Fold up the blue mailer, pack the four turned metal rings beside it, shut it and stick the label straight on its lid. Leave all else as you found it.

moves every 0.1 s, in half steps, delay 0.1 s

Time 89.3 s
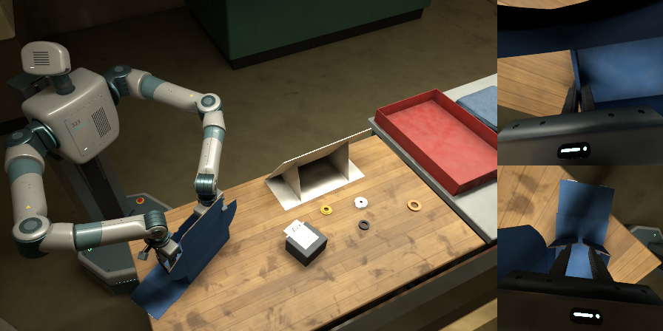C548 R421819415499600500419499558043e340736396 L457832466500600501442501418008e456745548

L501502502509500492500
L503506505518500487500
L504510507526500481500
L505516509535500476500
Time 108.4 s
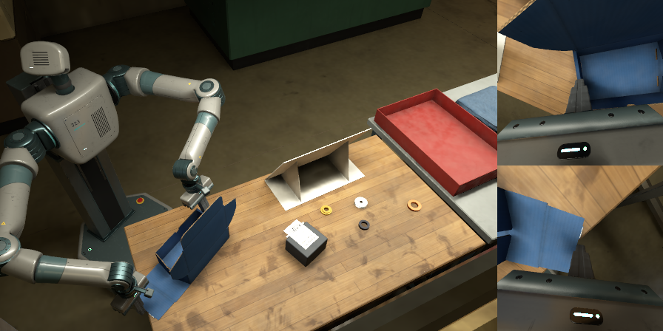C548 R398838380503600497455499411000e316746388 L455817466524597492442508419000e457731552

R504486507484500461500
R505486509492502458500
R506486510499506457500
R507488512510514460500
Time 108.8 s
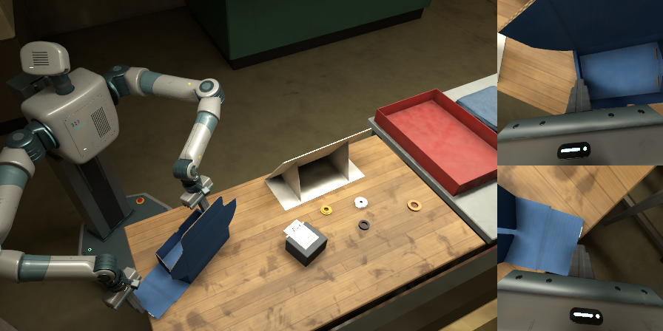C548 R398836381524596488454501411000e302746386 L455817466524597492442508419000e457731552

R505490513518524467500
R506490510529530474500
R505490509537530479500e464508502
R505482509546524483500e469502502
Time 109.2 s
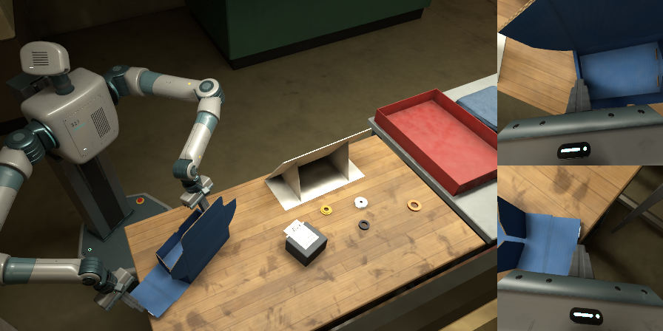C548 R398835381540591493444519420000e291748385 L455817466524597492442508419000e457731552

R506474510549516486500
R509462516552504491500
R515448522548492496500
R521434529542480501500
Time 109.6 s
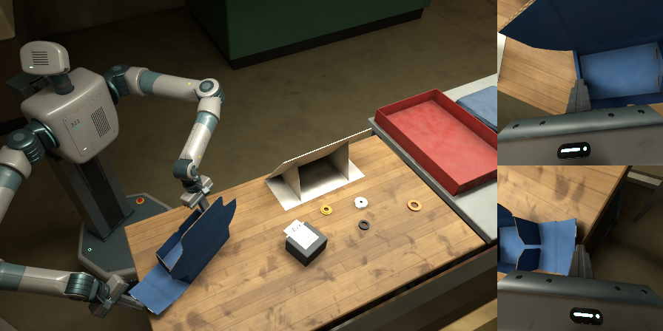C548 R399831383547587516440544434000e286749386 L456817466524597492442508419000e457731552

R526422538533472506500
R531416547525470511500
R536414555517472513510
R540424562509476511500
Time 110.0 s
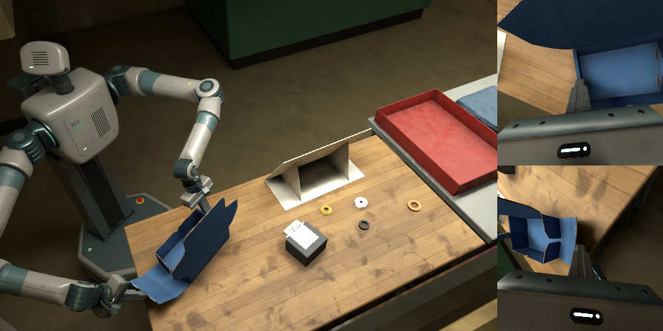C548 R403818389539584538448554435000e294749385 L456817466524597492442507419000e457731552

R544438565504480507540e569476504
R545462567e558480504
R544482565501494502536
R539502561
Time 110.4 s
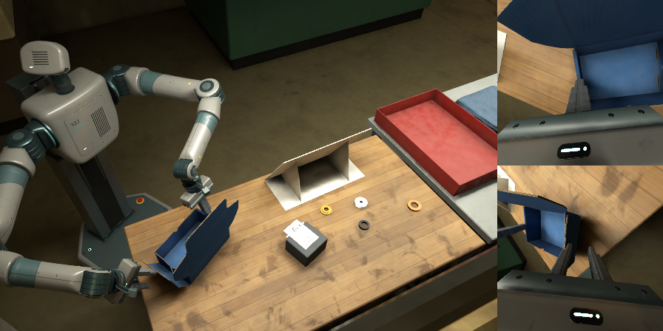C548 R410809399531584545452554431055e305744386 L456817466524597492442507419000e457730552

R536514555500500500522
R532520548
R529522543
R532528548
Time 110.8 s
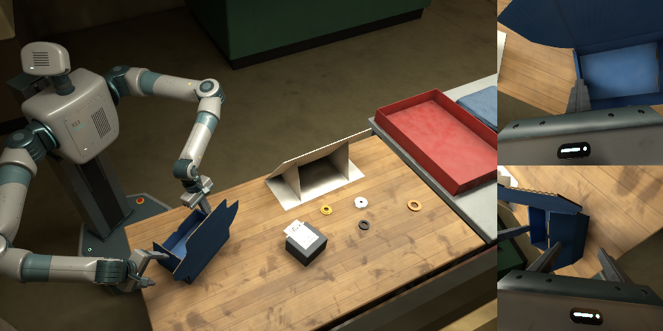C548 R416811408531584545453554431092e311745387 L456817466524597492442507419000e457731552

R536536555500500500488
R539544561
R538550559498498501485
R531552547495498503500e549512514
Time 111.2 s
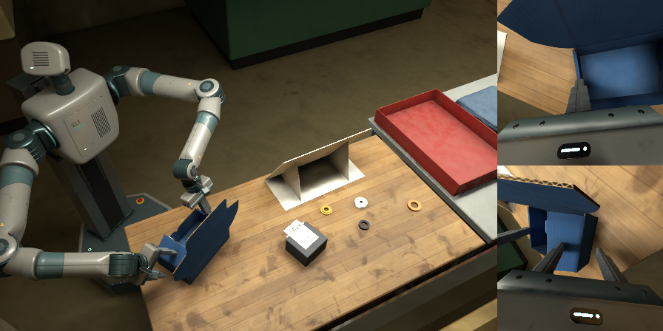C548 R422817417531584545453555431067e316748388 L456817466524597492442507419000e457731552

R521556532489500509486e545508514
R508552514480500514500e549490514
R499548503472500520487e550486515
R496540498467500523500e561474518
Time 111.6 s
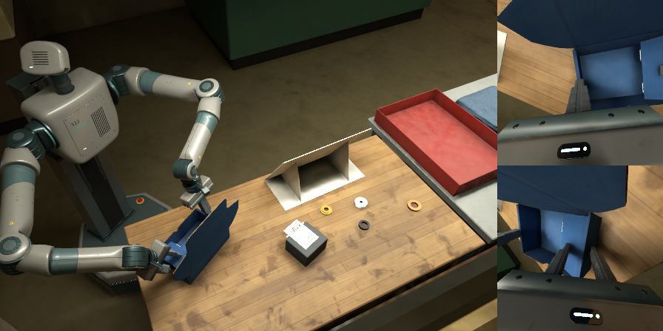C548 R425825420526589538450546427042e323748390 L456817466524597492442508419000e457731552

R497532499462500526490
R496522498453500531500
R497514499447500537510
R495512496440500541500
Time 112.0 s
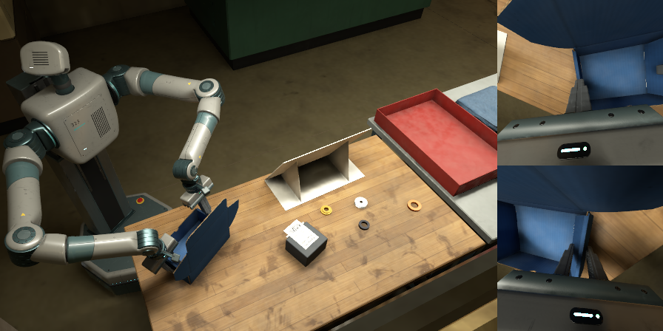C548 R424829419511598516445519419031e334742393 L456817466524597492442508419000e457731552

R495508491439500542503
R493504488455500530500
R493502488474500515484
R494500490493500504500
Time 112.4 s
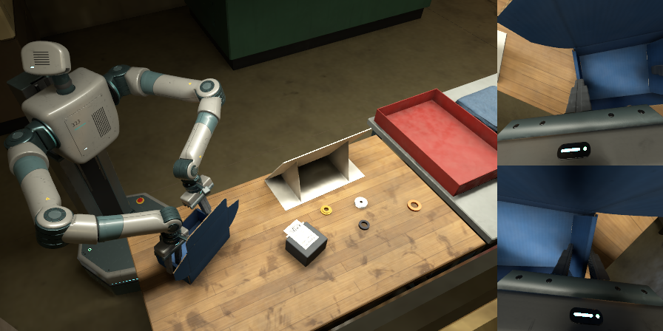C548 R423830418490598486445482419034e353735403 L456817467524597492442507419000e457731552

R493504488497500499490
R493500488499500498490
R494498490499500498490
R495500491498500501490
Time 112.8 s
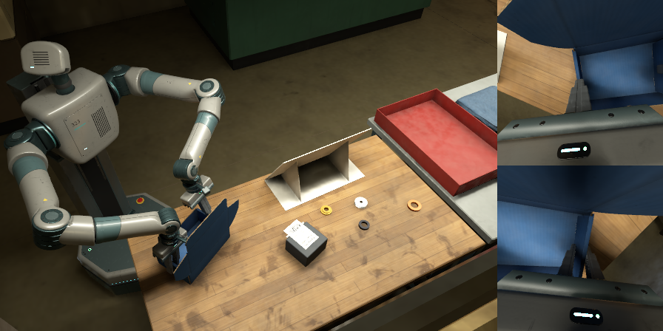C548 R422830417491599488444485418020e352735402 L456817466524597492442508419000e457731552

R497500495498500501491
R498500497497500502493
R498500497495500503493
R498502497493500504493
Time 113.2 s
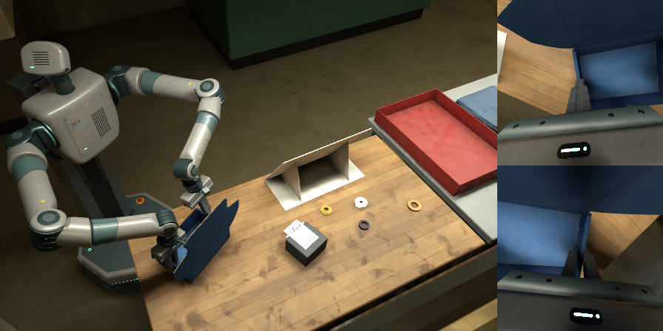C548 R422830417493599490444488418013e350735401 L456817467524597492442508419000e457731552

hold
hold
hold
R497508499503500498500
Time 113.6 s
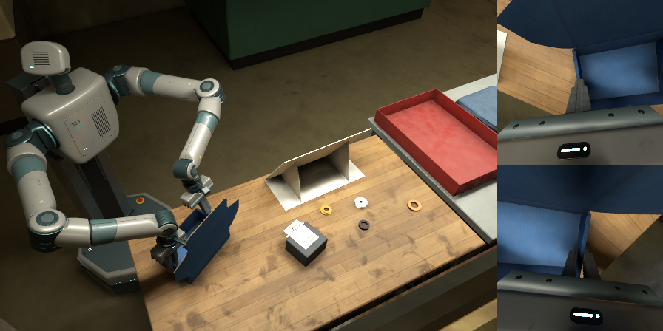C548 R422829417494599491444489418013e349735401 L456817466524597492442508419000e457731552

R499510503515500489500
R499512503515500489500
R498514501
R497520499
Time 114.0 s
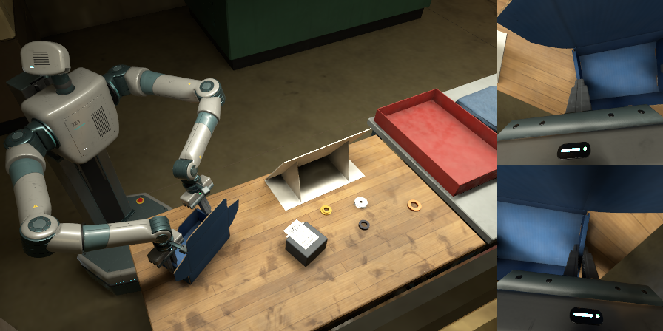C548 R423830417500600500444500417009e344737398 L456817466524597492442508419000e457731552

R497526499
R497534499
R497540499
R497544499
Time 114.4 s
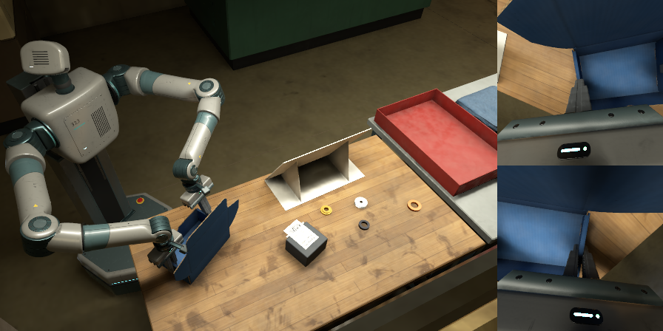C548 R423830417500600499444499417010e344738398 L456817466524597491442507419000e457731552

R497546499
R497542499499500503507
R496536500499500503514
R497524499
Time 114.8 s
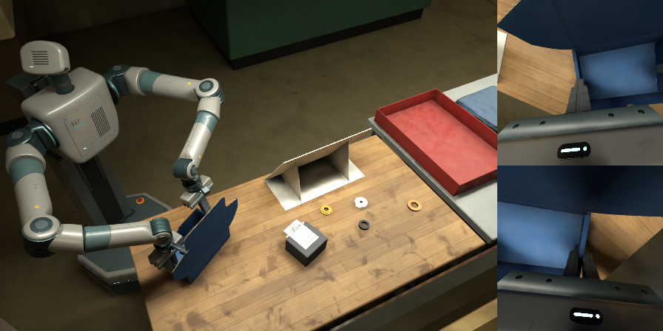C548 R422835417499600499444499417023e344739398 L456817466524597491442507419000e457731552

R501492502498500501514e505490502
R502456508495500503500e514468508 Le500512496
R507430512491500505500e521454513
R506436510491500505500e519460512
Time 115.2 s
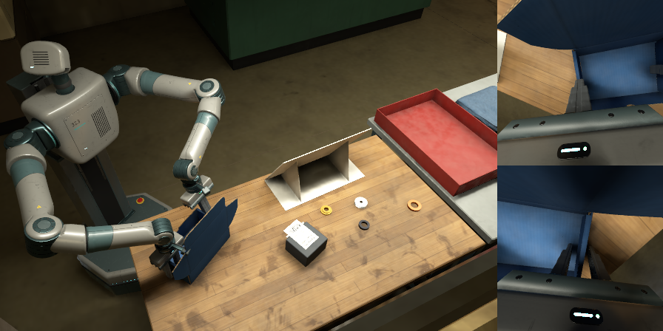C548 R423833417498600497444497417038e346739399 L456817466524597492442508419000e457730552

R504460507
hold
hold
R500500500
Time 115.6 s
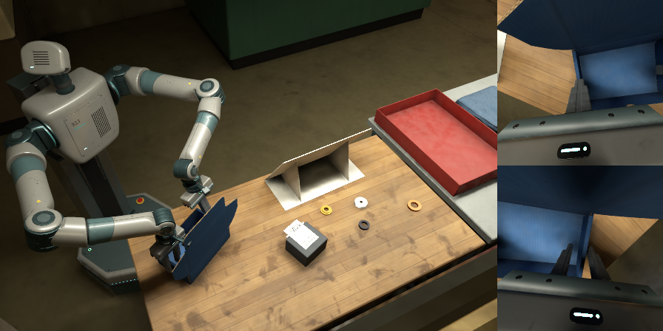C548 R423826418496600494444493418038e347734400 L456817466524597492442507419000e457730552

hold
hold
hold
R500502500
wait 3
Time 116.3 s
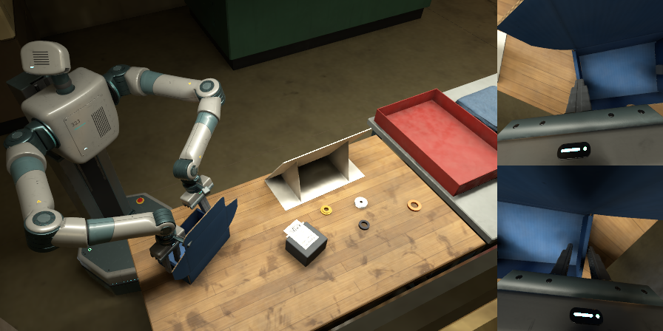C548 R423827418496600494444493417038e348734400 L456817466524597492442507419000e457730552

R499474498500500500494
R500448496500500500488
R499426494
R499426494
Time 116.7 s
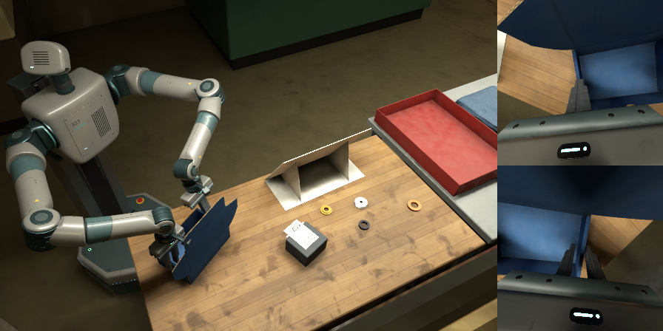C548 R423822418497600494444493417026e347732400 L456817466524597492442508419000e457730552

R497448495
R499474498501500502474
R500502500
R501522502
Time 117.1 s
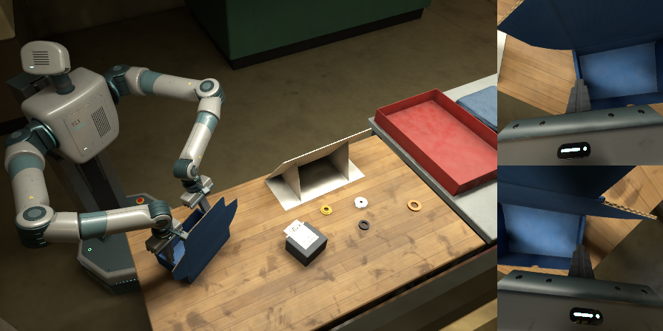C548 R423814417496600494444493418000e345727399 L456817466524597492442507419000e457730552

R501534502
R500538500
R500534500
R500534500
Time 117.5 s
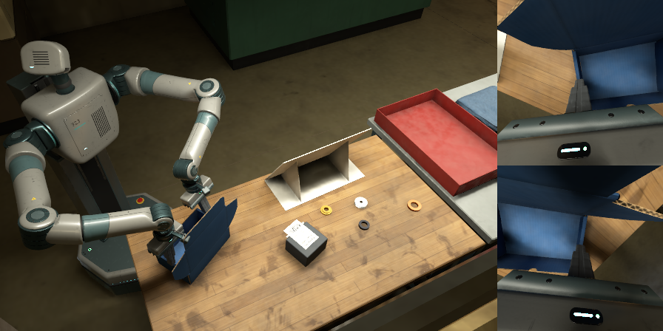C548 R423817417496600494444493417000e346730400 L456817466524597492442507419000e457730552

R499534498
hold
hold
hold
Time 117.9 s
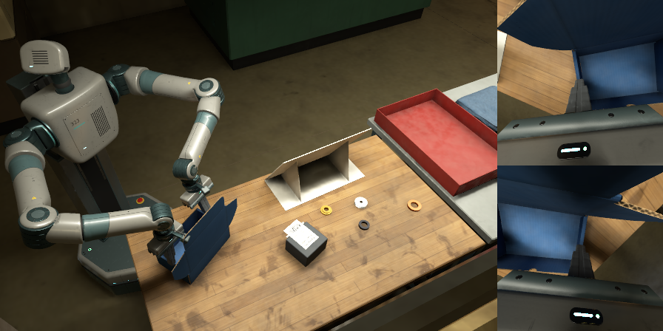C548 R423818417496600494444493418000e346730400 L456817466525597491442507419000e457731552

hold
R499486498e496484500 L498480501
R500440500 L502442503
R509396508 L524404509
R515364522 L546380520
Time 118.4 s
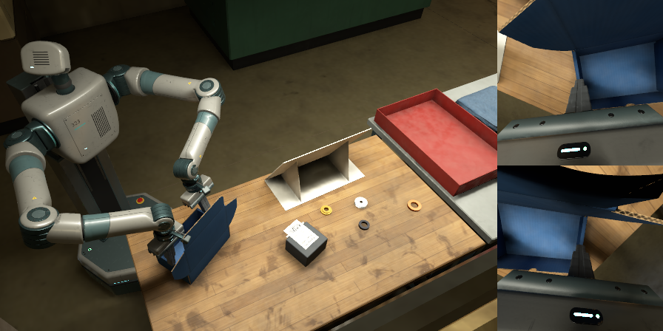C548 R424816417495600495444493417000e346728400 L456815466524597492442507419000e457729553

R518362531 L562378529e504440539
R525370532 L572382530e502444536
R530376529 L578386527e500448532
R530378529 L577388525e498454529
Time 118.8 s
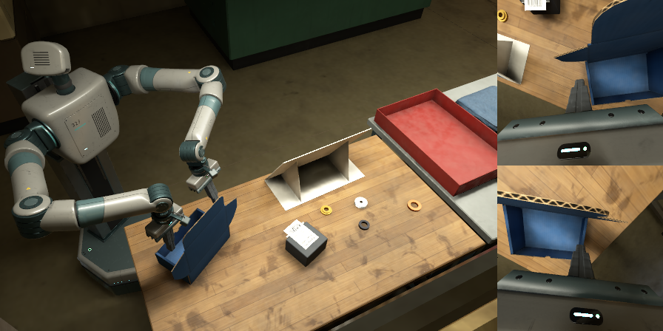C548 R427793420496600494444493417000e347717403 L465795470524597491442507419000e458718559

R528376530 L577388525e495456524
R526376529 L575386526
R526374529 L575384526
R527376528 L569390525
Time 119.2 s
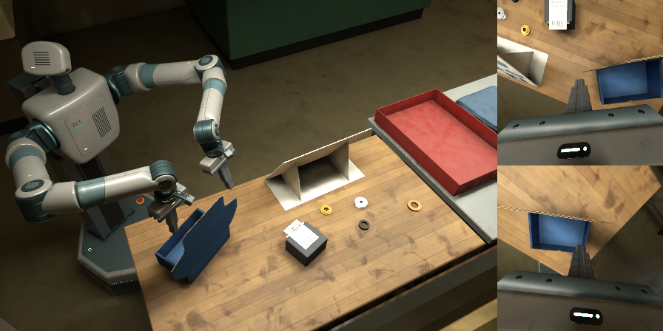C548 R432773425496600495444493417000e351706409 L479776474523597492442507419000e458710565

R528376530e535442558 L548424519
R527384528 L525460511
R518418520
R508456509
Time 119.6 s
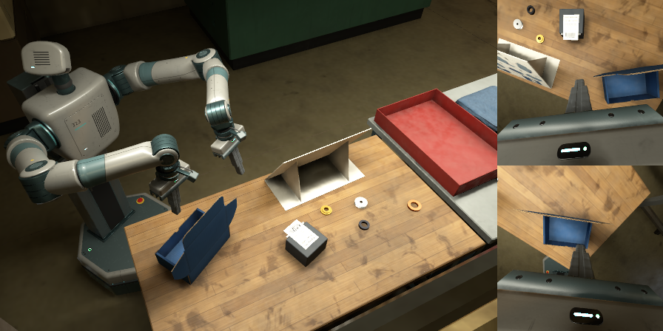C548 R437752429496600495444493417000e356696418 L488761477523597492442507419000e456705566

R499486503
hold
hold
hold
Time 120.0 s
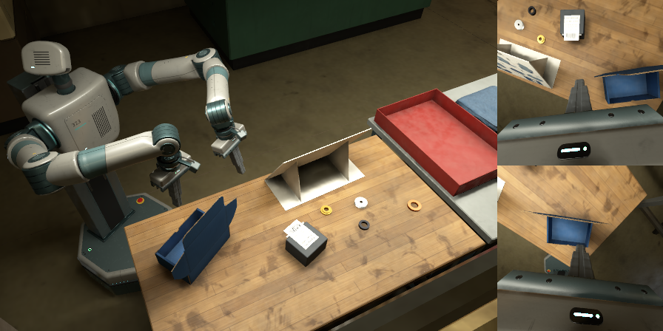C548 R438746431496600495444493418000e358694420 L488761477523597492442507419000e456705566

hold
hold
R497498502 L497498502
R495498503
hold
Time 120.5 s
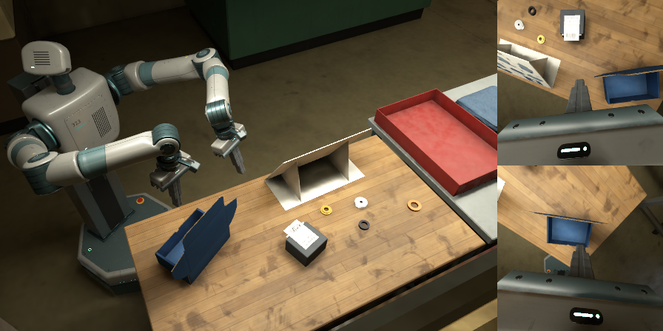C548 R438746431496600494444493417000e358694420 L488761477524597492442507419000e456705566

hold
hold
hold
B501501500
B503504499
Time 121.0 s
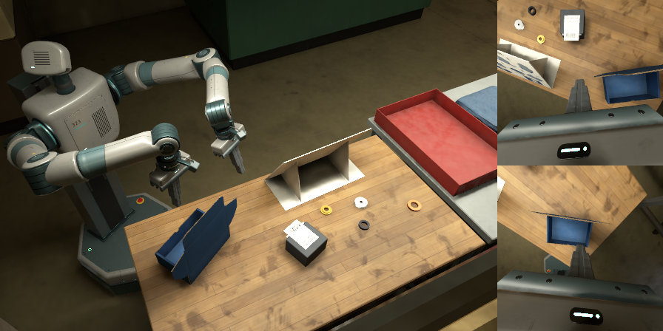C548 R438746431496600494444493417000e358694420 L488761477524597492442507419000e456705566

B506510498
B509515496
B513521495
B516525494
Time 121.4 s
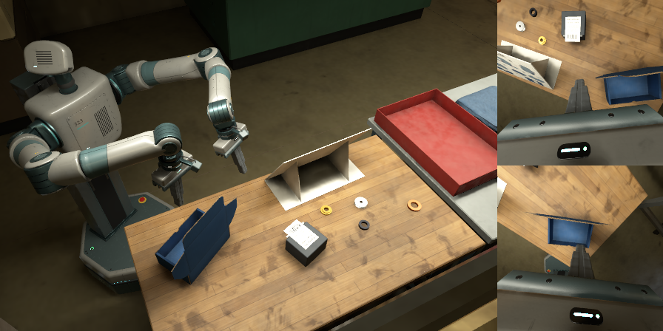C548 R441746431496600495443493418000e361694422 L491761477524597492442507419000e460705567

B519530493
B521534492
B524539490
B527543489
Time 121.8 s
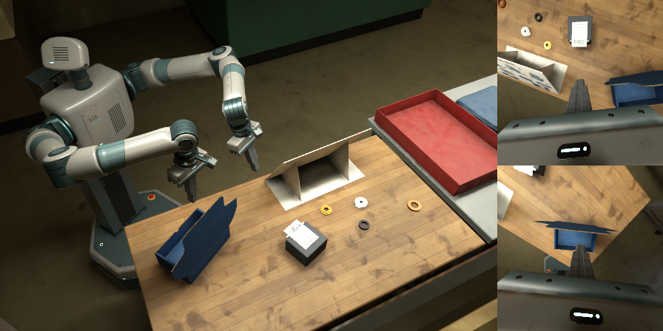C548 R452746435496600495442493419000e371694427 L503761480523597491440507420000e474705570

B529546489
B531549488
B533553487
B536556486
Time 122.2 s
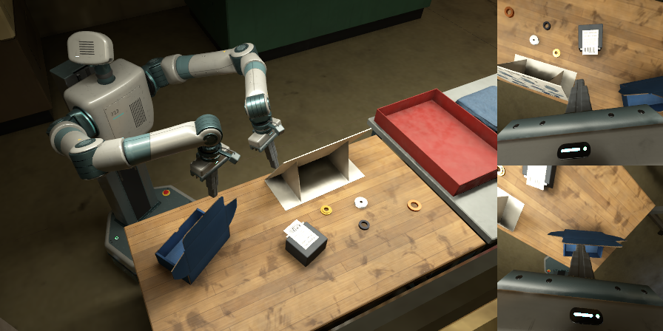C548 R469746440496600495439493421000e388694434 L522761483523597490437507422000e495705574

B537558486
B538559486
B539561485
B540562485
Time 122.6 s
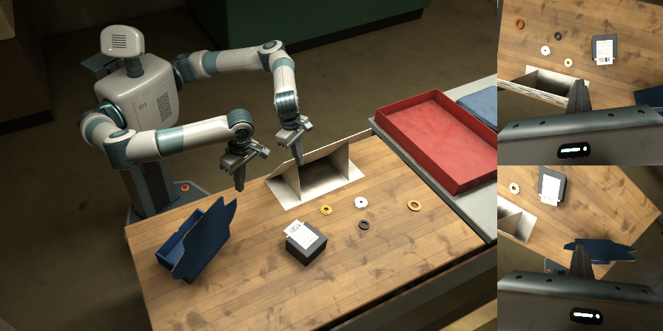C548 R491746445495600495436493424000e410694443 L545761486523597489434507425000e523705578

B540563484
B540564484
B540564485
B540563485
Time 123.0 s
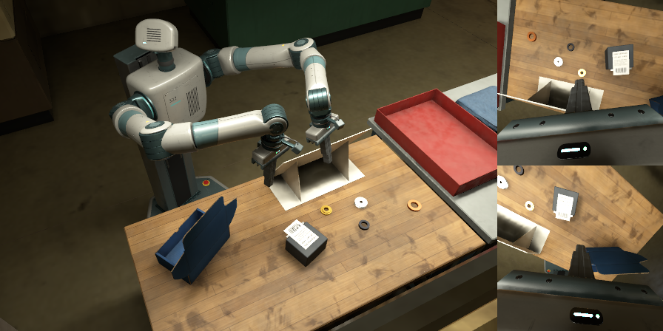C548 R514746450495600495432493427000e433694452 L571761488522597488431507428000e553705581

B539561485
B538560485
B537558486
B536556486
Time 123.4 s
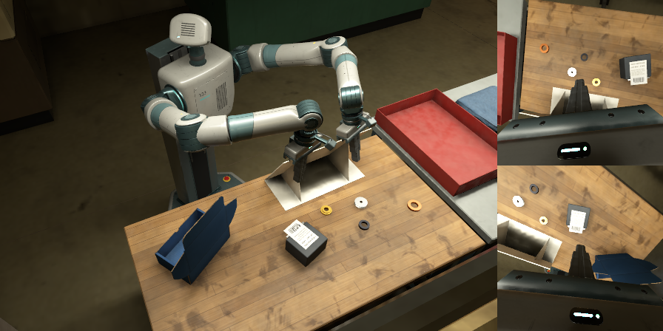C548 R539746454495600495429493430000e457694459 L597761490521597487428507431000e582705583

B534553487
B532550488
B530547489
B527544489
